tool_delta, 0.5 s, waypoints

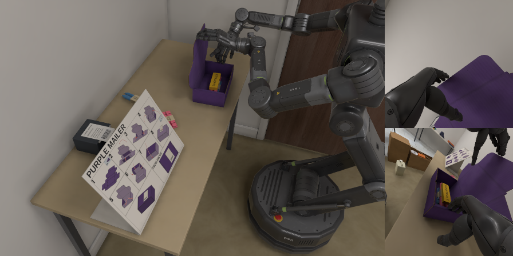R 189 903 1392, -11 99 -13, -56 -17 -81, 76, tips 15 1 125, 21 93 125, 5 93 123, -13 93 121, -27 94 108. L 67 722 1224, -81 56 16, 55 83 -11, 95, tips 15 8 124, 21 -102 125, 4 -102 125, -13 -103 122, -27 -100 105. Base. Camera 1769, 1 71 70, 100 -1 0

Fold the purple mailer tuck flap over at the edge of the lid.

R502497511503501500499t500500500i500499500m498498504r500500500l500500500 L519480513513498498501t500500500i500500500m500500500r500500500l500499500 B500500500
